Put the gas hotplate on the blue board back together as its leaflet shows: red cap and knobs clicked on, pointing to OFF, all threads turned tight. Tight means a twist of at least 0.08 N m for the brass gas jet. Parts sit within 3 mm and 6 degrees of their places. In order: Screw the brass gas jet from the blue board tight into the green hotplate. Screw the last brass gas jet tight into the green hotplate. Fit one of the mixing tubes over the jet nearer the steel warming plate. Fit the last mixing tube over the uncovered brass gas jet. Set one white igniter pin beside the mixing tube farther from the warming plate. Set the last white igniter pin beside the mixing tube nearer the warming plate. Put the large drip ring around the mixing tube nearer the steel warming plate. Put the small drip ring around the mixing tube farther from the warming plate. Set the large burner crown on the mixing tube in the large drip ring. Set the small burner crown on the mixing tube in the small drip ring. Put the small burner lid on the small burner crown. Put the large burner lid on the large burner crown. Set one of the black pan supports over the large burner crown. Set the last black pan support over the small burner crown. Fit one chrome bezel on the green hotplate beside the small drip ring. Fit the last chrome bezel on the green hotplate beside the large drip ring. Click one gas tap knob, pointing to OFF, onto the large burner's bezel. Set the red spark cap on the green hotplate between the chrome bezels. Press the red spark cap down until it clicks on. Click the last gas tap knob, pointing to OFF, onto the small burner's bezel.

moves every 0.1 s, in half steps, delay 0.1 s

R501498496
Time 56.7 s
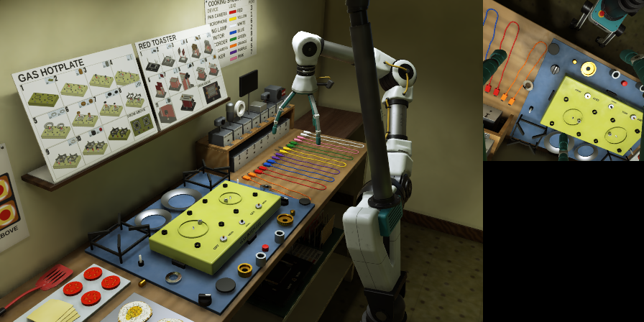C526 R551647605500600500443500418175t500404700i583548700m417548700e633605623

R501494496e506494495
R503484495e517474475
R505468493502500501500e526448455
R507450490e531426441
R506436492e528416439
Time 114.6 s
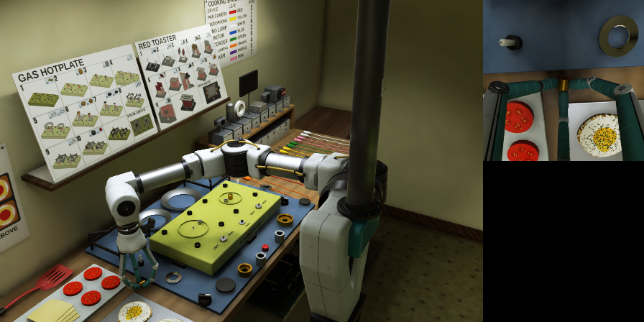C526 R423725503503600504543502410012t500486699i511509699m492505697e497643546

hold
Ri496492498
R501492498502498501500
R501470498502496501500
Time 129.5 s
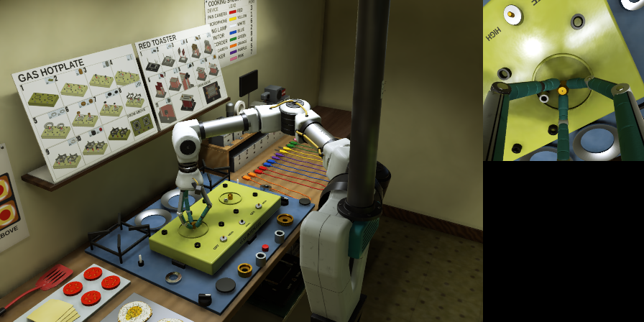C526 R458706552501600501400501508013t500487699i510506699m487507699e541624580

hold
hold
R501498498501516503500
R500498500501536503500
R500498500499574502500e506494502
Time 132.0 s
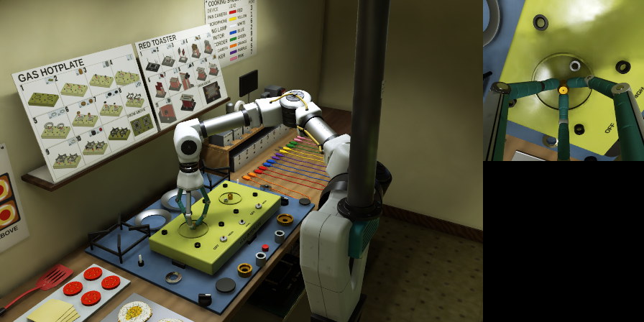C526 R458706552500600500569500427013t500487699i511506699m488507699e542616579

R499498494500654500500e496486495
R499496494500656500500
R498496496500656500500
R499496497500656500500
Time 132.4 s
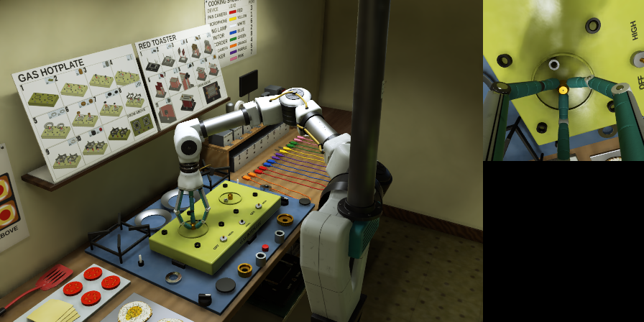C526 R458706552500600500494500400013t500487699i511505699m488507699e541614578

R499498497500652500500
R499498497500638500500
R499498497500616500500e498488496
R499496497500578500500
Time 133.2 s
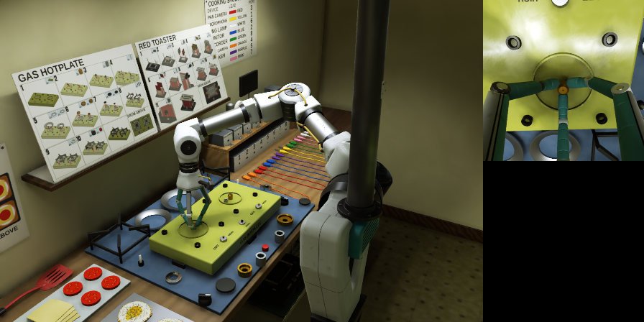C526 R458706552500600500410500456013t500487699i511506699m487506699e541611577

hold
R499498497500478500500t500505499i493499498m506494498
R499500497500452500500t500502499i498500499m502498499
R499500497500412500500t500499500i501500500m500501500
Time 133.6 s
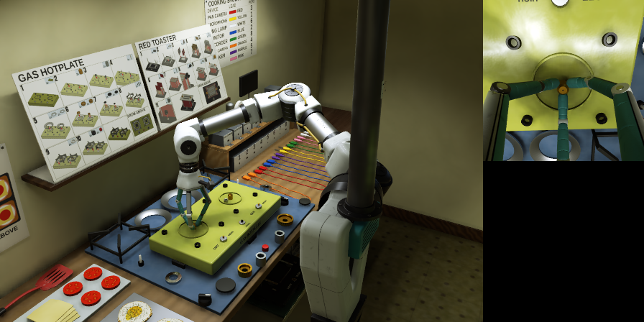C526 R458706552500600500412500452014t500486699i511506699m487506699e541611577

R501500498500380500500i502500500m499501500
R501498498500356500500t500499500i502500500m498502500e505516506
R501498498502346501500t500498500i502501500m497501500
R499498497502342501500m499501500
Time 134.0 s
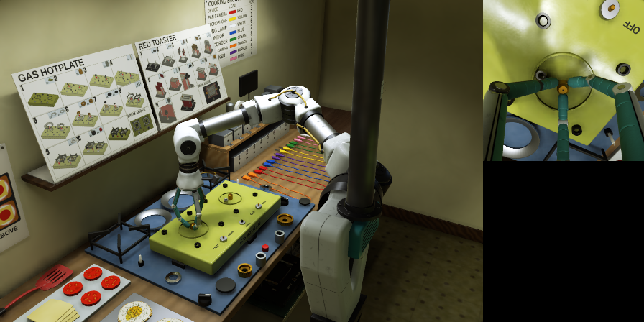C526 R458706552500600499465500406019t500484699i513507699m485508699e541614578

R501498496502342501500i502502500
R501498496500342500500t500499500
R501498498500342500500e504516505
R501498498500342500500
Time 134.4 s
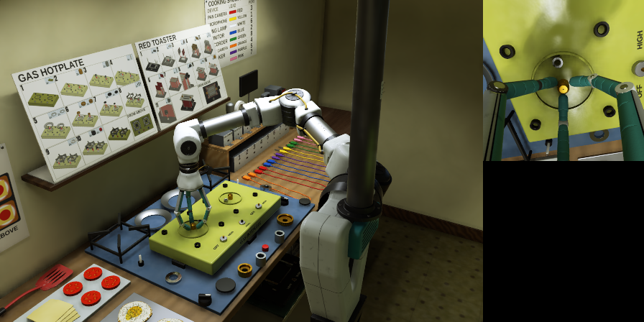C526 R458706552500600500538500407022t500483699i515508699m485508699e541616579

R501496498500342500500
R502496497500340500500m500501500
R502496497500340500500
R501498498502340501500e501516503
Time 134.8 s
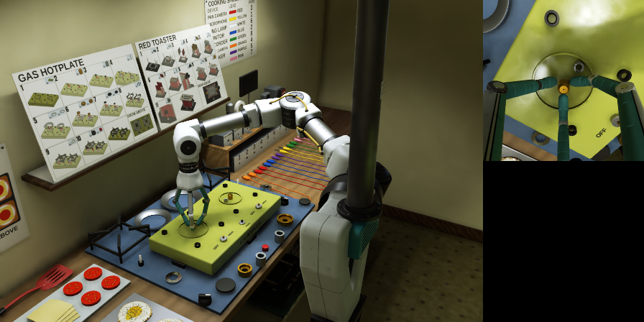C526 R458706552500600500597499477022t500482699i515509699m485509699e542619579

R499498497502342501500
R501498496500342500500
R501498496500342500500e503512502
R501498498500340500500
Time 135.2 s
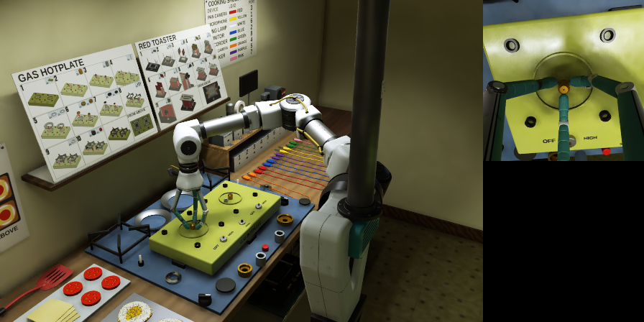C526 R458706552500600500582500557022t500482699i515509699m485509699e542621580

R499496497500340500500
R499496497500340500500e503508502
R501498496500342500500
R501498498500342500500
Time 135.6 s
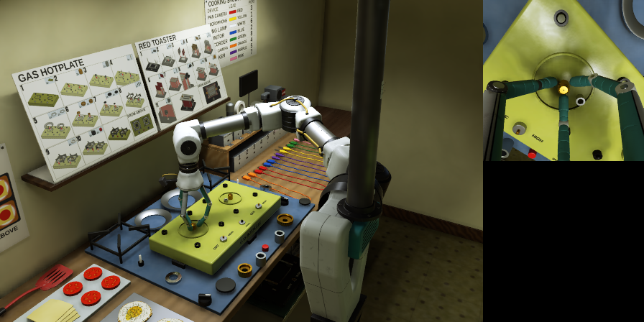C526 R458706552500600500521500598022t500482699i515509699m485509699e542622580

R502498497500342500500
R501498498500342500500
R501498498500342500500e499510502
R499500497500340500500
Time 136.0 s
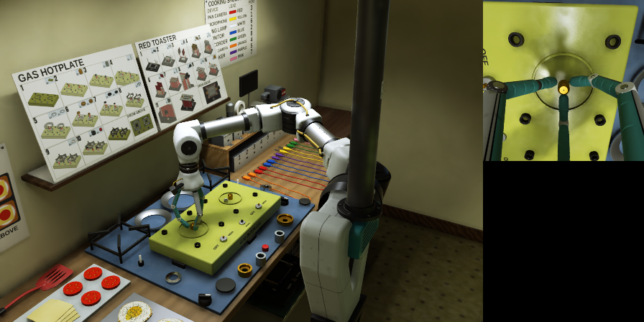C526 R458706552500600500433500575022t500482699i515509699m485509699e542624580

R499500497500346500500t500503500i498499500m502498500
R501498496500374500500t500505500i496498500m504497500
R502498497500414500500i496498500
R502498497500470500500t500501500i496498500m504498500
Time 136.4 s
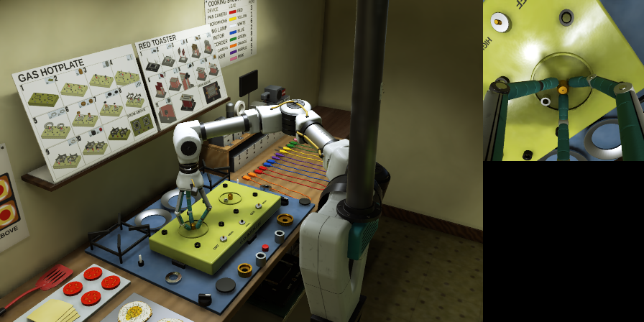C526 R458706552500600500401500517017t500485700i513507699m487507700e542625580

R501498498500522500500t500499500i496497500m501500500e498494499
R499498497500576500500t500504498i495497498m505497498
R499498497500614500500t500509497i491495496m510495496
R502498497500640500500t500506498i494497497m506496497
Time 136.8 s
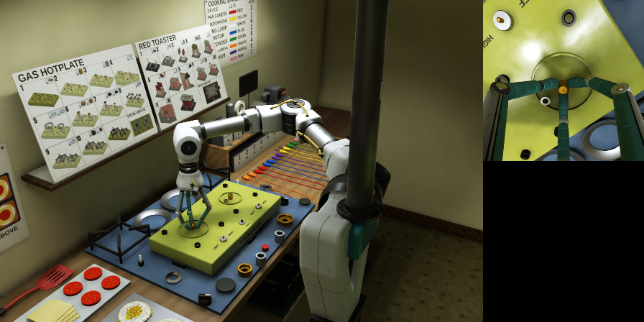C526 R458707552500600500407500536014t500487699i511506699m489507699e542624580

R501498498500650500500
R499496497500654500500t500504499i493498498m505495498e498492499
R499496497500654500500
R501496496500656500500t500505499i492498498m506495498
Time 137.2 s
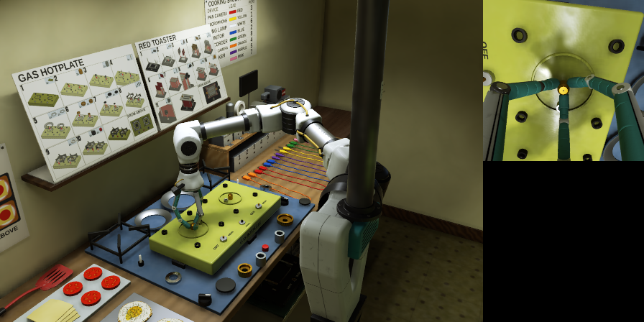C526 R458707552500600500461500592014t500487699i511506699m488507699e542623580

R502496497500656500500
R502496497500656500500t500506498i492497497m507494497
R502498497501656498500e500490500
R501498496501656498500t500504498i492497497
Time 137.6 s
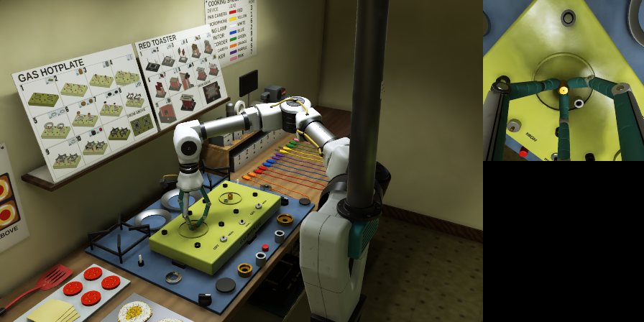C526 R458707552500600500542500591013t500487699i511506699m489507699e542622580

R501496496501656498500t500504499i492498498m505495498
R501496496500656500500i493499498e499490497
R501496496502654501500t500505499i492498497
R501496496502654501500t500504499
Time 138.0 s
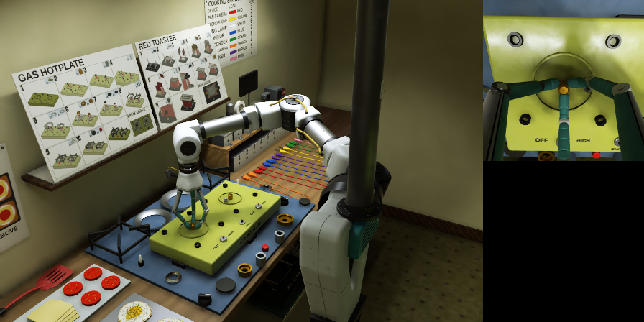C526 R458707552500600500595500530014t500487699i511506699m489507699e542620580

R501496496500654500500t500505499m506494498e501490498
R501496496500656500500t500504499i493498498m505495498
R501496496500656500500
R499496497500656500500i492499498e499488497
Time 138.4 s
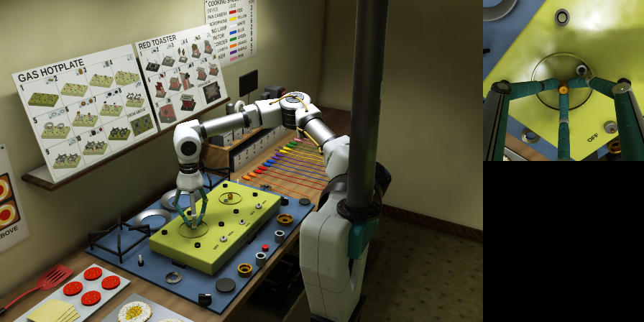C526 R458707552500600500592500460014t500487699i512506699m489507699e542619579

R499496497500656500500t500505498i491498497
R499496497500656500500t500506498i490498497m506494497
R501496496500656500500t500504499i492498498m504495498
R501496496500656500500m505495498e498486496
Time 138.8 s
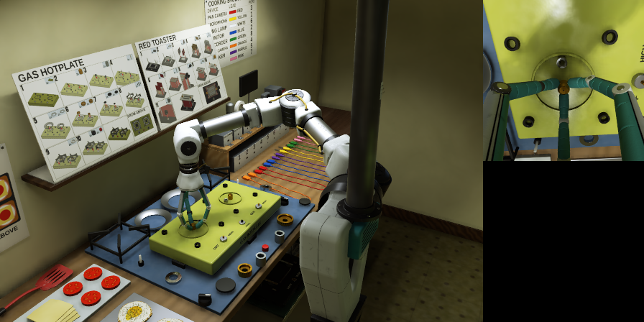C526 R458707552500600500523500403013t500487699i511507699m489507699e541616579

R501496496500656500500t500505498i491498497
R499496497500656500500t500507498i491497497m507494497
R499496497500652500500i490497497
R499496497500638500500i491497497e498488496
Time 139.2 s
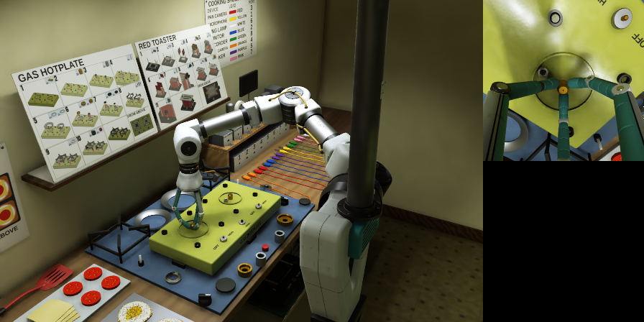C526 R458707552500600500444500417013t500487699i511507699m489507699e541614578

R499496497500616500500t500505499i494499498m505496498
R499496497500580500500
hold
Rt500505498
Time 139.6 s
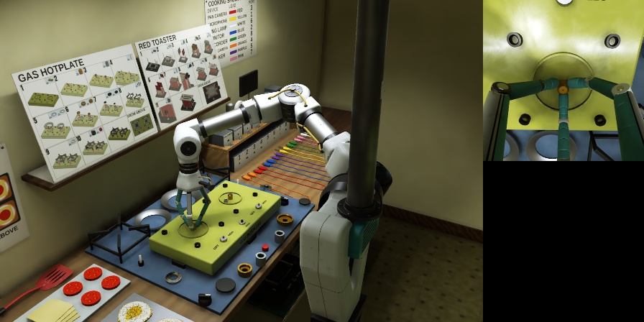C526 R458707552500600500411500454014t500486700i511507699m489507699e541612577

hold
hold
hold
R502496497500478500500t500504499i495499499m504497499
R502494497500452500500t500501500i498500500m501499500
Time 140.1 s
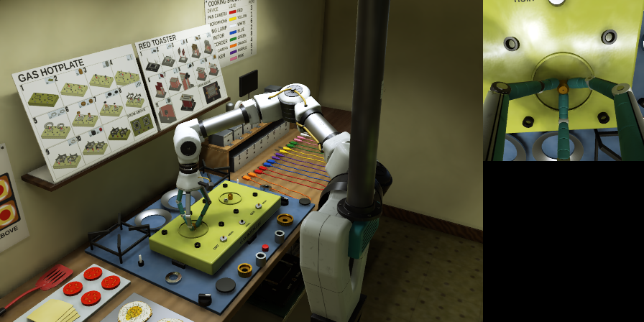C526 R458707552500600500409500458014t500486699i511507699m489507699e541612577

R501494498500412500500t500499500i501500500m499500500
R499496497500380500500t500499500i501500500m499501500e502512504
R499496497500356500500t500498499i502500499m499501499
R502498497502346501500t500498500i502501500m498502500
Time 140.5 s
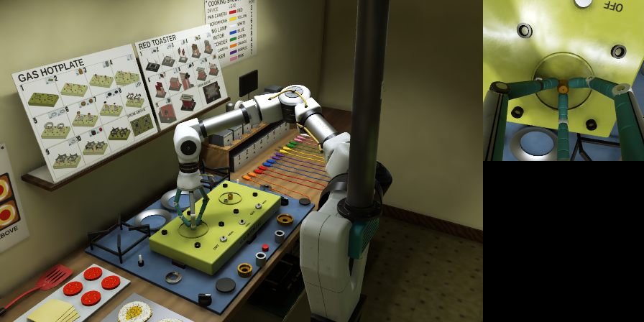C526 R458706552500600499437499422017t500485700i512508700m487507700e541613578

R502498497502342501500t500498500i502501500
R502498497502342501500i502501500
R501498498500340500500e502514504
R499498497501340498500
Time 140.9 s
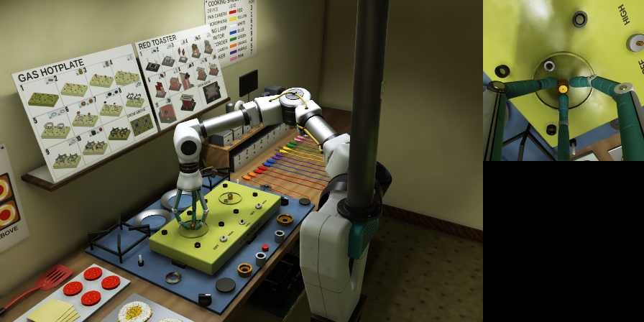C526 R458706552500600500515500401022t500482699i515509700m485509700e542616579

R499498497500340500500i501500500m499500500
R501498496500340500500
R501498498500342500500
R501498498500340500500e502516504
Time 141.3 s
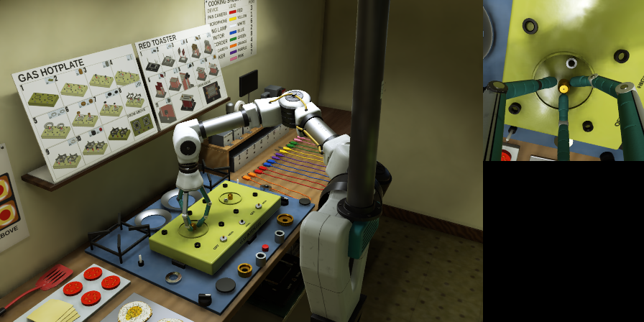C526 R458706552500600500585500447023t500482699i515509700m484509700e541618579

R501498498502340501500
R501496496500340500500
R502498497500340500500
R501498496500342500500e504514505
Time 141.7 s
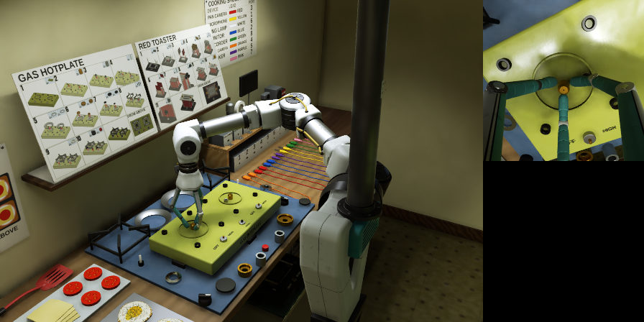C526 R458706552500600500598500518023t500482699i516509700m484509700e542620579

R501498498500342500500
R499496497500340500500
R499496497500340500500e503508502
R499498497500340500500
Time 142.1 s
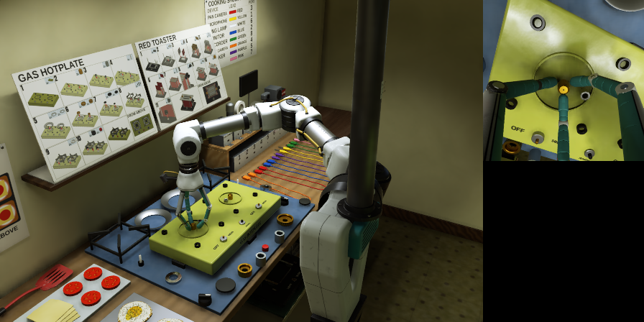C526 R458706552500600500542500591023t500482699i516509700m484509700e542622580

R502498497500340500500
R502498497500340500500
R502498497500340500500
R501498498500342500500e505512503
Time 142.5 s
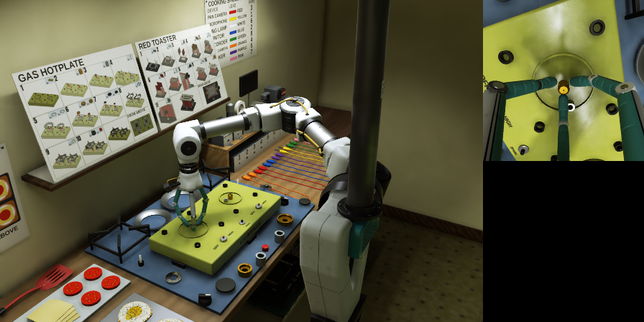C526 R458706552500600500460500591023t500482699i516509700m484509700e542624580

R499498497500342500500
R499498497500346500500t500503500i497499500m503498500
R499498497500374500500t500505500i496497500m505497500
R501498498500414500500t500505500i496497500m505497500
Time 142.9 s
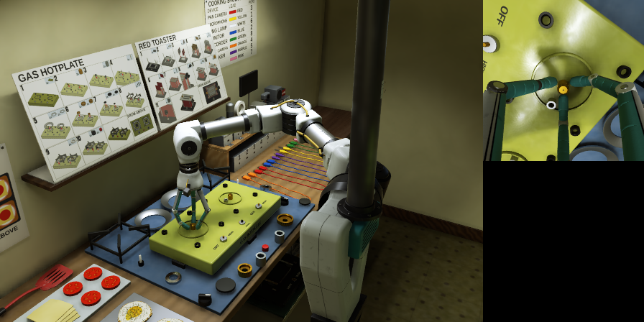C526 R458706552500600500409500541022t500483699i515509700m485508700e542625580

R501498498500470500500t500501500i496497500m505497500e500498500
R501498496501522498500t500501499i499500499m502499499
R501498496501576498500t500506498i494496497m507497497
R501498496500614500500t500509497i490494496m510495496
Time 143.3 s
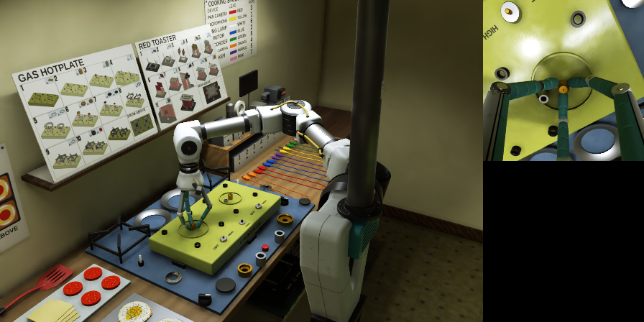C526 R458706552500600500401500515015t500486699i512507700m488506700e542625580

R502498497500640500500t500508498i491495497
R501496496500650500500i491496497m509493496e504494501
R499496497500654500500t500506499i492497498m507494497
R499496497500654500500t500504499i493498498m506494498
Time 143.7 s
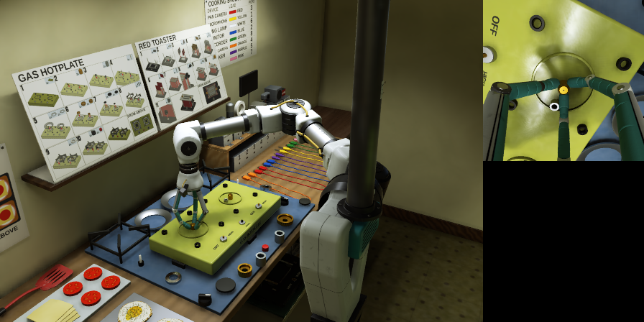C526 R458707552500600500435500576013t500487699i512506699m489507700e542624580

R499496497502656501500t500505498i492497497m507494497
R501498496502656501500e500488500
R501498496502656501500i492496497
R502496497500656500500t500506498m508493496
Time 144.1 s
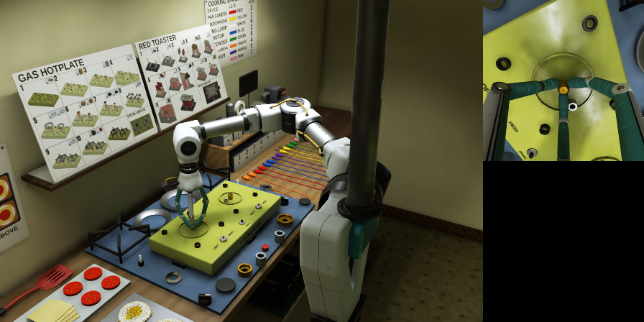C526 R458707552500600500512500599013t500487699i511507699m488507700e542622580

R501496498500656500500m509493496
R499496497500656500500i491495497e501490498
R499496497500654500500t500504499i493497498m506495498
R501496496500654500500t500505499i492497498
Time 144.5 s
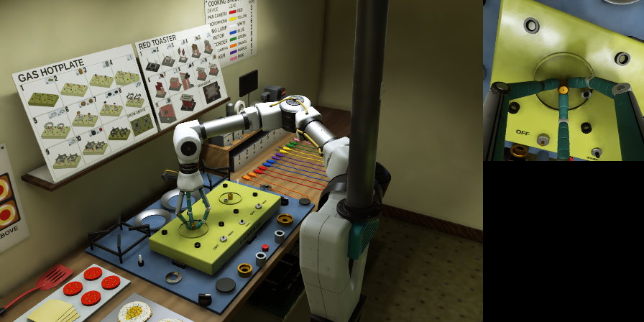C526 R458707552500600500581500558013t500487699i512506699m489507699e542620580

R501496496500656500500m507494497
R501496496500656500500e499486497
R501496496500656500500i493497497m506494497
R501496496500656500500i492497497m507494497
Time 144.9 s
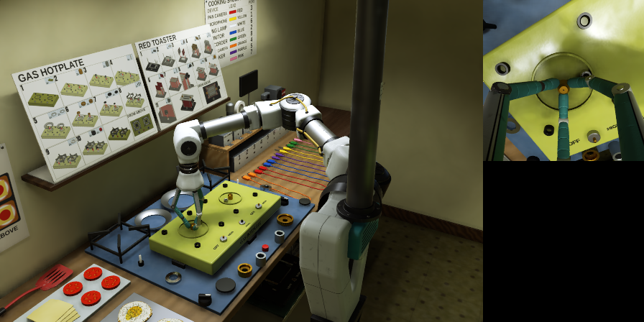C526 R458707552500600500598500480014t500487700i512507700m489506700e542618579

R499496497500656500500i493497497m506495497
R499496497501656498500m505495498
R499496497501654498500i492497497e499488497
R501496496501654498500
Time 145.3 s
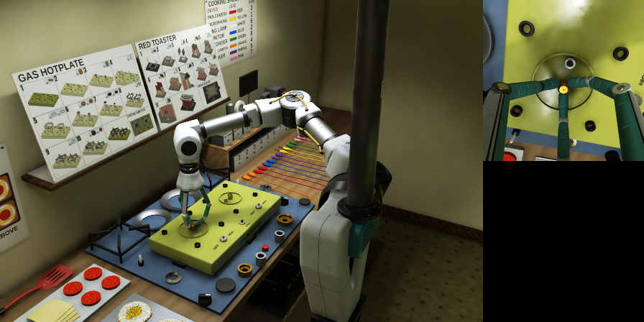C526 R458707552500600500560500420014t500487700i512506699m489506700e541617579

R502496497500656500500m506494497
R502496497500656500500i493497498m505495498e502484497
R501496498500656500500m506495498
R499496497500652500500t500506498i492497498
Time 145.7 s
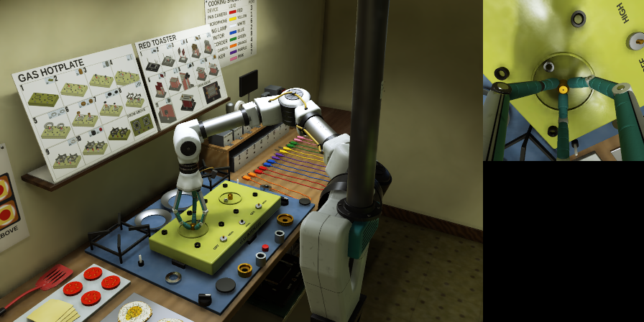C526 R458707552500600500481500402014t500487700i512506699m488506700e541615578

R499496497500638500500m508494497
R499496497500618500500t500507498i492496497
R501496496500580500500t500505498i493497497m506495497
hold
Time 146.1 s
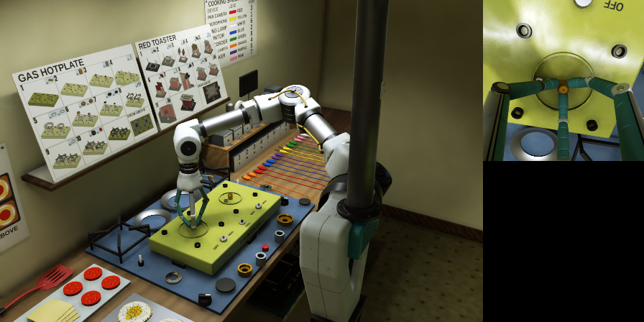C526 R458707552500600500415500447013t500487700i511506699m489506700e541612578

hold
Ri494498498m506495498
hold
hold
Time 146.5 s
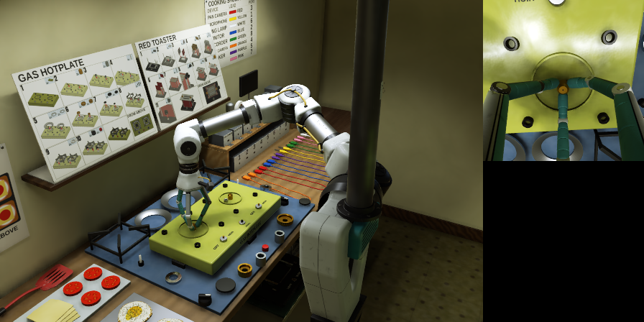C526 R458707552500600500409500458014t500486699i511506699m488506700e541612577

R501494498501478498500t500504499i496498499m505497498
R501494498501452498500t500501500i499499500m502499500
R501494498502412501500t500499500i501500500m499500500e503504502
R502494497500380500500t500499500m499501500
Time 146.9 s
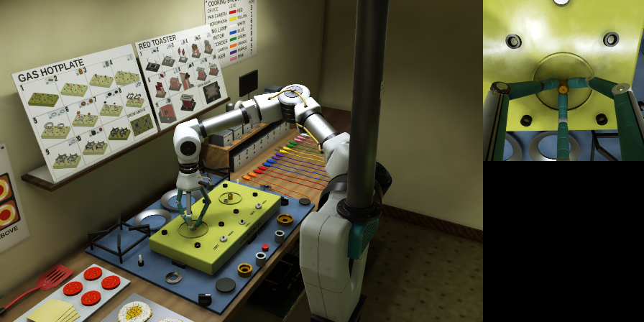C526 R458706552501600500416500446015t500486700i512507700m487506700e541613578

R502496497500356500500t500498499i501500499m499501499
R501498496500346500500t500497500i502501500m498502500
R499498497500342500500t500498500
R501498498500342500500i502501500m498502500
